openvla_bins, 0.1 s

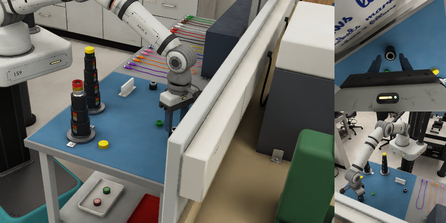R 27 41 1208, -6 85 52, -74 31 -60, 51. Base. Camera 732, 6 -85 -52

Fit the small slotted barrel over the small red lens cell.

128 133 131 128 128 128 118 128 128 128
